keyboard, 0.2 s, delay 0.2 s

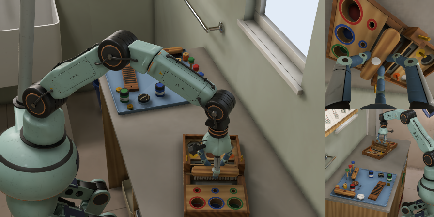R 168 1109 1118, 0 100 0, 2 0 100, 36, tips 0 -32 147, 18 14 144, -18 14 145. Base. Camera 1189, 0 61 79, 100 0 0

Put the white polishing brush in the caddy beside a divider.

> f3 k1 x15
